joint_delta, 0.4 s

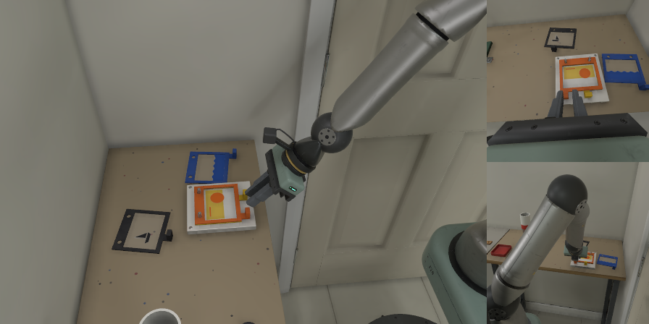R joints 77 29 53 133 5 -7 140, 495 -186 73, 66 -1 -76, 0 -100 1, 17. Torso joints 495. Base. Camera 578 414 773, -7 -71 -70, -99 10 0

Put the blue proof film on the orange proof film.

R561532482421484581463500 B500500500
